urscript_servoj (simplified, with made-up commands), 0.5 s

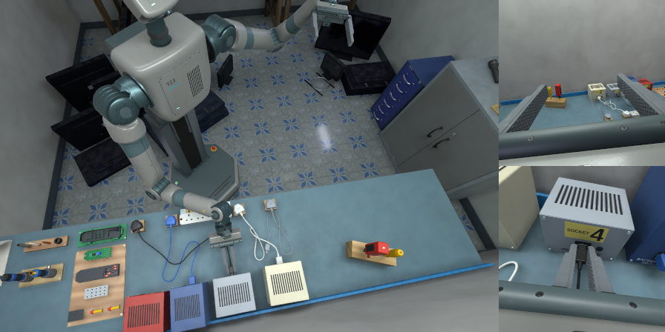R joints 12 13 -16 103 -29 -76 -126, 669 -356 57, 66 -51 -55, -61 -79 0, 19. L joints 0 55 56 112 -55 80 -24, 437 488 549, 63 -77 -7, -76 -64 11, 128. Torso joints 823. Base. Camera 718 -341 1150, -26 33 -91, 75 66 3
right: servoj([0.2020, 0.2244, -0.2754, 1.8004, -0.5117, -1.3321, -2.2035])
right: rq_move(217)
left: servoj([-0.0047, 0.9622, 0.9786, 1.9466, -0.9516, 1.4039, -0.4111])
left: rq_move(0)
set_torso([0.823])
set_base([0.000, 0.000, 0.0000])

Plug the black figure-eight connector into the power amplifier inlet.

right: servoj([0.2251, 0.2353, -0.2668, 1.7650, -0.4931, -1.3120, -2.2036])
right: rq_move(255)
left: servoj([-0.0040, 0.9631, 0.9757, 1.9468, -0.9526, 1.4019, -0.4111])
